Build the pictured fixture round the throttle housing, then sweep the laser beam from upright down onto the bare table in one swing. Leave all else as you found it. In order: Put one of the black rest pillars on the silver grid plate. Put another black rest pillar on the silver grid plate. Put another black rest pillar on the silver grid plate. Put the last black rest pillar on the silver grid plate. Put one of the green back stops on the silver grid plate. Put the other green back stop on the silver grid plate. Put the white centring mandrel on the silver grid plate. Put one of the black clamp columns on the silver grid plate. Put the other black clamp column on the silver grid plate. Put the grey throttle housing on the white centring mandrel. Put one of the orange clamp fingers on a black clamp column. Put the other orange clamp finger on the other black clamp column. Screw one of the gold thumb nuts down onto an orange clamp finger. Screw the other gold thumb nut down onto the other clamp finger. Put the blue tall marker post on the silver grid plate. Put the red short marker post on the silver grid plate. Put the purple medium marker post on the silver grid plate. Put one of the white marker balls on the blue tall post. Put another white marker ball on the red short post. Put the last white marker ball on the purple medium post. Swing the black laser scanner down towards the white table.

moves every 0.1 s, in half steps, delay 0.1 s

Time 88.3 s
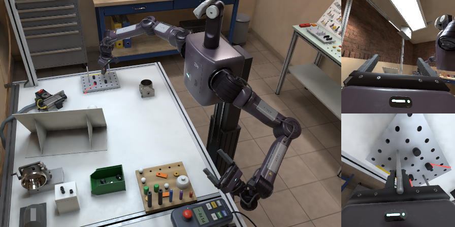C541 R394806706478597509461499408017e477708686 L548739459431443545555500583110e632732497

hold
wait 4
R506498498
R506500498
R506504498
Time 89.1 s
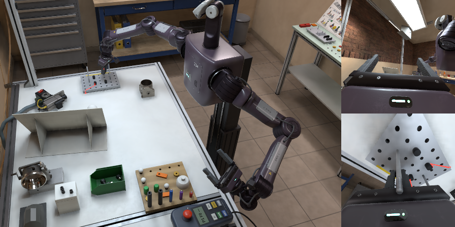C541 R394806706477597509461499408017e477708687 L548739459431443545555500583110e632732497

R506508498
R504496498500500500500
R504496500502500502500
hold
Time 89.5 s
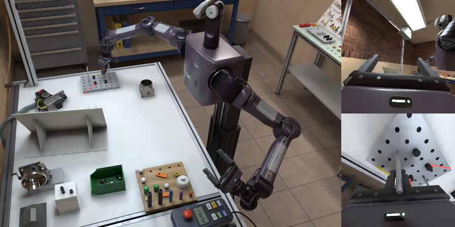C541 R394806706477597509461500408017e478708687 L548739459431443546555500583110e632732497

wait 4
R504498496
hold
R506498496
hold
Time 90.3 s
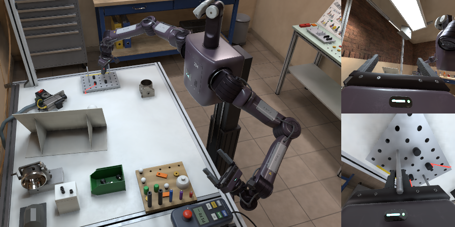C541 R394806706477597509461499408017e477708687 L548739459431443545555500583110e632732497

R508498499
hold
R508498500
R506498500502498502500
R504498500
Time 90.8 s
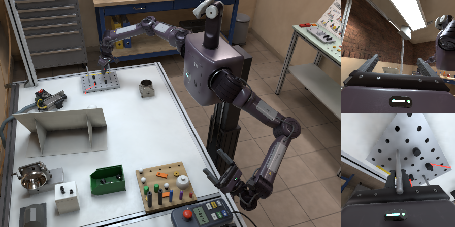C541 R394806706477597509461500408017e478708687 L548739459431443545555500583110e632732498

hold
R502500498
hold
R504500496
hold
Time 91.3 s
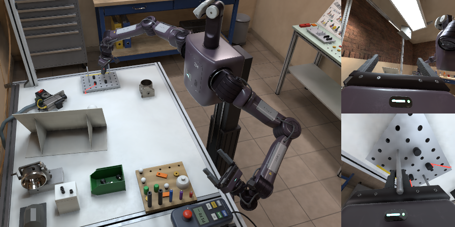C541 R394806707477597509461500408017e477708687 L548739459431443545555500583110e632732497

R506500498
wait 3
R506502498
R506506498
R506510498
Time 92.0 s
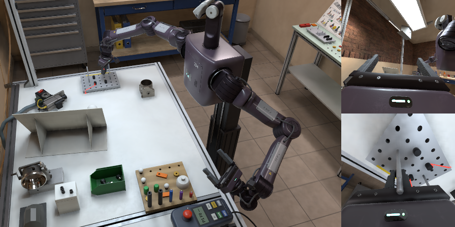C541 R394806706477597509461500408017e477708686 L548739459431443545555500583110e632732497

R506514498
R504496498502500502500
hold
hold
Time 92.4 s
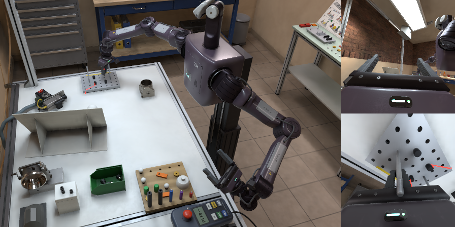C541 R394806706478597509461500408017e478708687 L548739459431443546555500583110e632732497

hold
R504496496
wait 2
R506500496
R506502494
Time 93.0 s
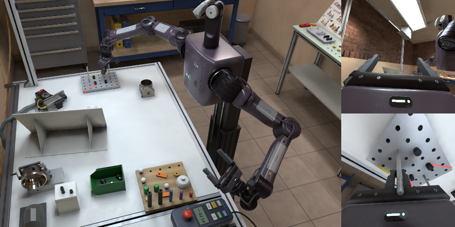C541 R394806707477597510461500408017e477708687 L548739459431443545555500583110e632732497

R506508494
R504496498
hold
hold
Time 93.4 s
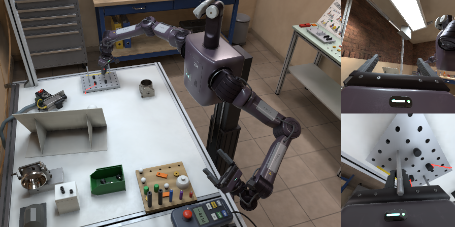C541 R395806707479597509461500408017e477708686 L548739459431443545555500583110e632732497

hold
R504498494
hold
hold
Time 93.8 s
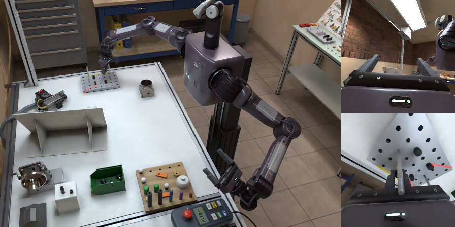C541 R394806707477597510461500408017e477708687 L548739459431443545555500583110e632732497

R504498492
R503500488500498502500
R503502488
R505506490
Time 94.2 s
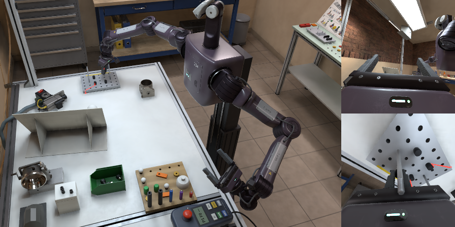C541 R394806707477597509461499408017e478708687 L548739460431443546555500583110e632732497

hold
hold
hold
hold
hold
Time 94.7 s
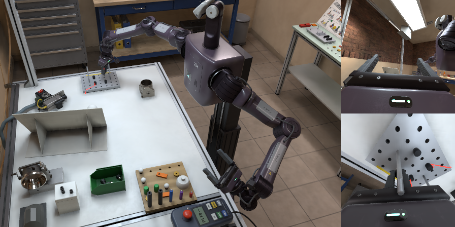C541 R394806706478597508461499408017e477708686 L548739459431443546555500583110e632732497

R502506492
R502510492
R504514492
R502496498500500500500
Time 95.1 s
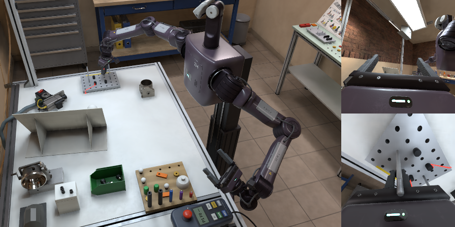C541 R394807706478597508461499408017e476709686 L548739459431443545555500583110e632732497

R502494500
hold
hold
hold
